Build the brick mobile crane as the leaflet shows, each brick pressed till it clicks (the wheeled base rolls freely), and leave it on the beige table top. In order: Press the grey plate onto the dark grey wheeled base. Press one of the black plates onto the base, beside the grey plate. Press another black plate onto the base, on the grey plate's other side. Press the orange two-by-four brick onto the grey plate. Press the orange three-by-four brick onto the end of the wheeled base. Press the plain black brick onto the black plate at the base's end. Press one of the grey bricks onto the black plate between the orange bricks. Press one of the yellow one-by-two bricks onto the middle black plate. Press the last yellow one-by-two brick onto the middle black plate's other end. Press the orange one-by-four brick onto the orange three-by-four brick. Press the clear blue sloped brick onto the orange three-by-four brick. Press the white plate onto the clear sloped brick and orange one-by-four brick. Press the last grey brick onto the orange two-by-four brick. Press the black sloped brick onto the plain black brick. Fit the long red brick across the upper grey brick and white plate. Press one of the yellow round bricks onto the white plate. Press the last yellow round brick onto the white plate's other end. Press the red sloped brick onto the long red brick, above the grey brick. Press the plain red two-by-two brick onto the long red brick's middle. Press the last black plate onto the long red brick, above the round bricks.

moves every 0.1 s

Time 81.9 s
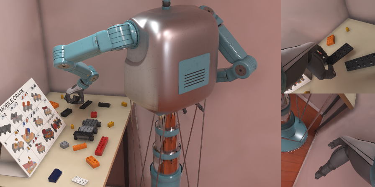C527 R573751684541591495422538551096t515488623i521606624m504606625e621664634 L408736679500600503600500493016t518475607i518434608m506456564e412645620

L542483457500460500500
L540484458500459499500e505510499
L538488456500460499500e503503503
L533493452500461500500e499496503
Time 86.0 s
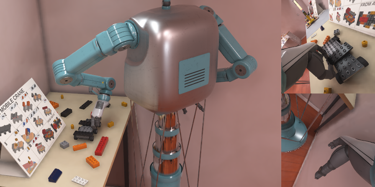C527 R573751684541591495422537551096t515488623i521606624m504606625e621664634 L443740627491599505521497598017t517476607i518433608m506455563e415656605

Lt500503500i500497500
Li500497500
Lt499505500i499493500m500501504
Lt499503499m500501507
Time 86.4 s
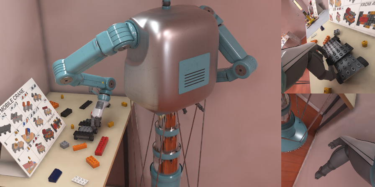C527 R573751684541591495422537551096t515488623i521606624m504606625e621664634 L443740627491599505521497598023t517480607i517427608m506456565e415656605

Li499496499m500502508
Lm500500506
Lm500500504
Lm500499503
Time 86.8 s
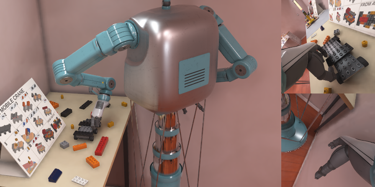C527 R573751684541591495422537551096t515488623i521606624m504606625e621664634 L443740627491599505521497598025t516481606i517425607m506457573e415656605

hold
hold
L499498500
L499495500
L500492500
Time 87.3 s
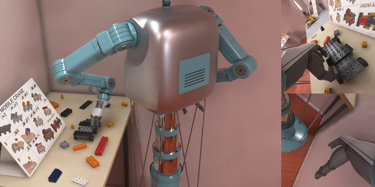C527 R573751684541591495422537551096t515488623i521606624m504606625e621664634 L443739627491599505521497598025t516481606i517425607m506456574e415656605

L500492500
L500493500
hold
hold
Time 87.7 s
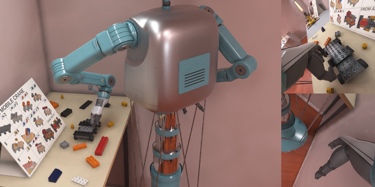C527 R573751684541591495422537551096t515488623i521606624m504606625e621664634 L443736627491599505521497598025t516481606i517425607m506456574e414654604

hold
L496500501500500499500t500495500i500505500
L493500502499499498500t501489500i501511500
L491500502499499497500t501489500i501512500
L491500502499499497500i501512500
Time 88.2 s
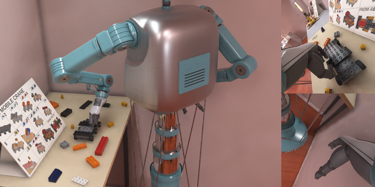C527 R573751684541591495422537551096t515488623i521606624m504606625e621664634 L440736627493600504520497598013t517473606i517434607m506456574e413653604

L491500502498499497500t500495500i500505500
L491500502t500496500i500505500
L490500502499499498500t500495500i500504500
L490500502499499497500t500502499i500502499
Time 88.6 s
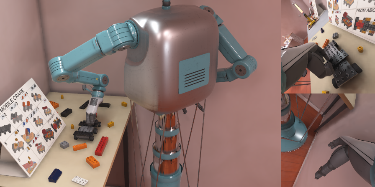C527 R573751684541591495422537551096t515488623i521606624m504606625e621664634 L437736628496600502519499598004t517467607i518440608m506456574e412652603

L491500502499499497500t501498497i502508497m500500498
L492501502498500498500t500499500i500501500m499500500
L495503501499500499500m500500501
L498505501i499498501m500500501
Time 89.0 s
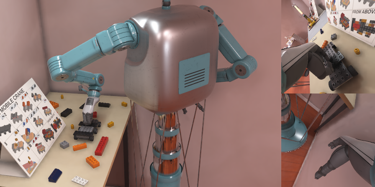C527 R573751684541591495422538551096t515488623i521606624m504606625e621664634 L433737628500600500518500598000t518465606i519444607m506456574e411651603

L500509501t501495498i501505498m500500498
L501513502t500499500i500499501m500501500
L501516503t500499500i500501500
L500518503t500499501i500501501m500500498
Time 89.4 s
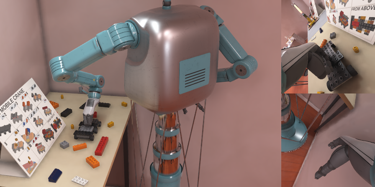C527 R573751684541591495422537551096t515488623i521606624m504606625e621664634 L434739629500600500518500598000t518462603i519446605m506457574e412652604

L500517501t500498501i500502501m500500497
L499515499t501496500i500503500m500500497
L498507496i500502501m500500497
L498497494m500500497
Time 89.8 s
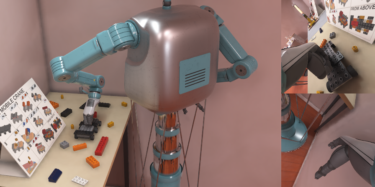C527 R573751684541591495422537551096t515488623i521606624m504606625e621664634 L434739629500600500518501598000t518460602i520448603m506457570e413652604

L498490496t501498501m500500497
L501484500i500500501m500500497
L511480506t500504503i499495503m500500506
L518479511
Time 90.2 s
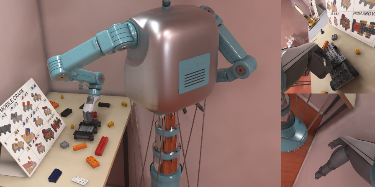C527 R573751684541591495422537551096t515488623i521606624m504606625e621664634 L435734629500600500518500598000t518460604i519447606m506457568e411650603

L513486509
L505494504t500501501
hold
hold
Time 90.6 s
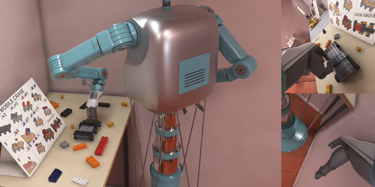C527 R573751684541591495422538551096t515488623i521606624m504606625e621664634 L438730632500600501518500598000t518463607i519443608m506457574e411650605

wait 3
Lt500501501i500498502
Lt500508508i498489511
Lt500526517i496471517
Lt500540516i497459513
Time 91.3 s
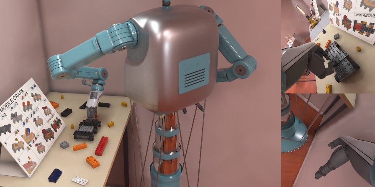C527 R573751684541591495422537551096t515488623i521606624m504606625e621664634 L438730632500600500518500598013t518472615i516431620m506457574e411650605

Lt500536509i499464504
Lt498525501i500481500
Lt497513498i500492498
hold
